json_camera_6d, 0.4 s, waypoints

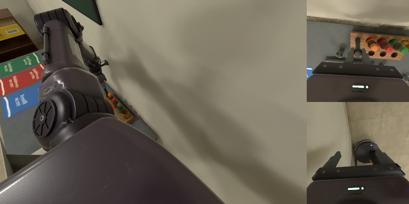R 391 606 241, 0 59 81, -74 54 -40, 110. L -355 -117 870, 0 58 81, 68 59 -43, 22. Base. Head 48 54. Camera 803, 0 -59 -81
{"right": {"position": [0.391, 0.606, 0.241], "rotation": [0.673, 0.596, -0.437, -0.740, 0.543, -0.397], "gripper": 0.110}, "left": {"position": [-0.355, -0.117, 0.870], "rotation": [0.732, -0.552, 0.400, 0.681, 0.594, -0.427], "gripper": 0.022}, "base": [0.000, 0.000, 0.000], "head": [0.830, 0.940]}

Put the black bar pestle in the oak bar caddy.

{"right": {"position": [0.391, 0.606, 0.241], "rotation": [0.673, 0.596, -0.437, -0.740, 0.543, -0.398], "gripper": 0.110}, "left": {"position": [-0.356, -0.112, 0.878], "rotation": [0.733, -0.550, 0.401, 0.680, 0.595, -0.428], "gripper": 0.014}, "base": [0.000, 0.000, 0.000], "head": [0.830, 0.940]}
